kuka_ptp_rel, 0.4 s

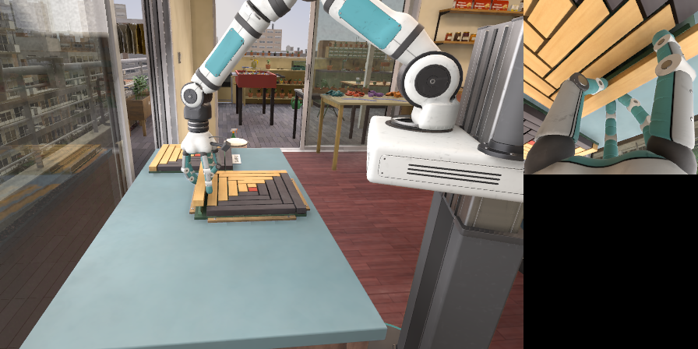R joints -1 47 93 0 41 -23, 637 7 60, 0 0 -100, 91 41 -1, 24, tips 0 -21 146, 89 -29 145, 11 16 146, -11 16 146, -89 -29 145. Torso joints 733. Base. Camera 193 819 424, 27 -89 -36, -95 -30 3

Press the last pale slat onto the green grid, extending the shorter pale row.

PTP_REL {A1 -0.19, A2 1.59, A3 -0.34, A4 -0.10, A5 -1.21, A6 0.02}
GRIP(9.8)
SET_middle({middle_x 1.0, middle_y -0.7, middle_z 0.2})
